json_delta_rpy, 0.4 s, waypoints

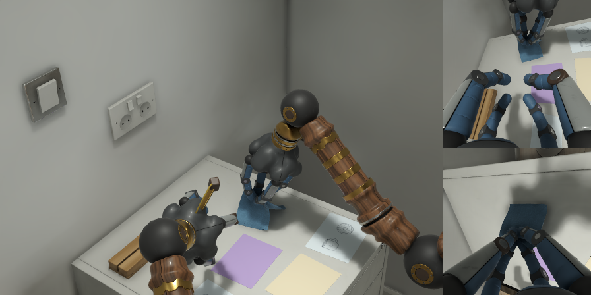R 733 -198 826, 34 7 -94, -65 74 -18, 4, tips 0 -10 184, 10 -1 181, -3 13 180, -13 3 181. L 719 20 892, 31 -75 -59, -78 -55 30, 42, tips 0 31 179, 31 0 179, 0 -31 179, -31 0 179. Camera 67 759 1775, 52 -64 -57, -80 -60 -5

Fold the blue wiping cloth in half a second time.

{"right": {"position": {"x": 1.5, "y": 30.0, "z": 39.5}, "rotation": {"roll": 12.1, "pitch": 0.0, "yaw": 0.0}, "grip": 0.00, "thumb": {"thumb_x": 0.0, "thumb_y": 20.4, "thumb_z": -10.1}, "index": {"index_x": -20.9, "index_y": 0.9, "index_z": -12.4}, "middle": {"middle_x": 2.6, "middle_y": -20.3, "middle_z": -11.4}, "ring": {"ring_x": 20.0, "ring_y": -2.9, "ring_z": -11.3}}, "left": {"position": {"x": 0.0, "y": -0.1, "z": -0.2}, "thumb": {"thumb_x": 0.0, "thumb_y": 0.0, "thumb_z": -0.6}, "index": {"index_x": 0.5, "index_y": -0.2, "index_z": 0.1}, "middle": {"middle_x": 0.0, "middle_y": 0.1, "middle_z": 0.0}, "ring": {"ring_x": -0.6, "ring_y": 0.4, "ring_z": 0.0}}}
